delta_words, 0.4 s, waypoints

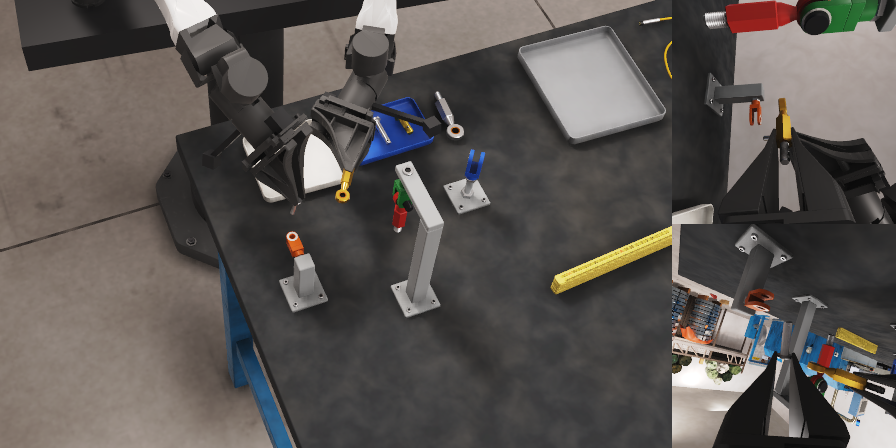R 0 1322 906, 67 44 -59, 56 22 80, 13. L 84 1324 960, -40 0 -92, 2 -100 -1, 13. Camera 1452, 4 84 54, 100 -5 0

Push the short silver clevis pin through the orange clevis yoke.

R left 15 down 8 near 33 tipaway 3 cw 5 tipright 10 close 1 L left 61 down 20 near 18 cw 4 close 5
